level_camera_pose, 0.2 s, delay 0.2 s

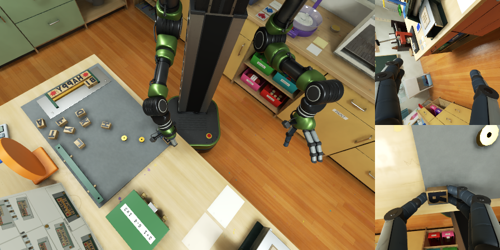R -12 839 297, 0 100 0, -69 0 73, 36, tips 0 -27 145, 12 26 147, -12 26 147. L 495 618 193, 15 62 -77, -11 78 61, 126, tips 0 75 145, 12 -74 147, -12 -74 147. Base. Camera 869, 10 91 41, 99 -10 0
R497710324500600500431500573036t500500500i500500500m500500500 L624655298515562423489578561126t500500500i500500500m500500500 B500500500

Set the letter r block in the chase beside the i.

R497707324500600500431500573020t500511497i500492498m500492498
